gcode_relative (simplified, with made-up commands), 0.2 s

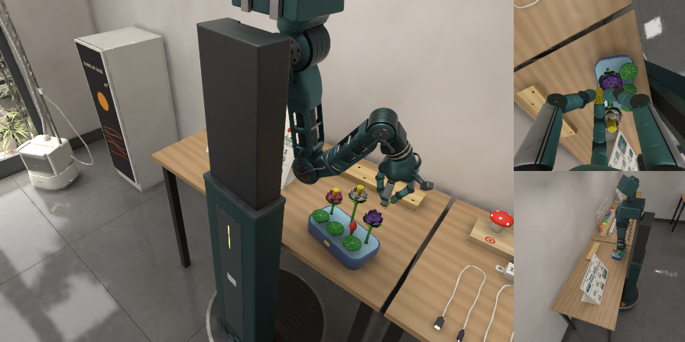R 171 -280 227, 2 2 -100, -68 73 1, 12, tips 0 -15 152, 13 8 152, -11 7 152. Base. Camera -563 -556 845, 53 59 -61, 75 -66 1

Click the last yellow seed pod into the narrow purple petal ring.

G91 G1 X-17.0 Y5.9 Z-0.4 A-1.3 B0.5 C-1.6 S10.2
